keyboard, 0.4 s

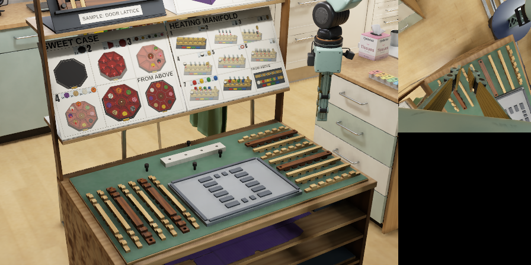R 410 810 1745, 1 100 0, -10 0 -99, 22. Base. Camera 950, 0 45 89, 100 0 0

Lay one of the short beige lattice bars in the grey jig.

> a44 f15 s15 q17
